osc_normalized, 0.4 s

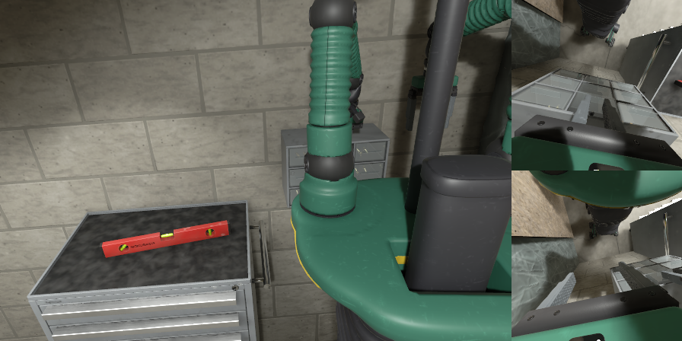R 359 -126 399, 0 0 -100, -12 99 0, 96. L 429 116 293, 22 3 -97, -12 99 0, 28. Camera -645 286 769, 89 10 -45, 8 -99 -6

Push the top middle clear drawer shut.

[0.000, 0.000, 0.000, 0.000, 0.000, 0.000, -0.74, 0.049, 0.005, 0.005, 0.000, 0.000, 0.000, 0.50]
